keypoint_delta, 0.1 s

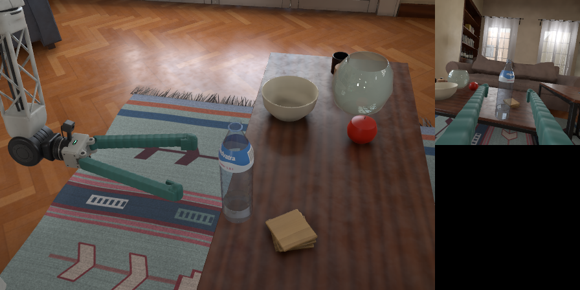R -122 696 692, 98 8 -16, -16 0 -99, 152. Camera 878, -4 67 74, 100 5 0

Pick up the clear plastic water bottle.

R517505493493500511508502509
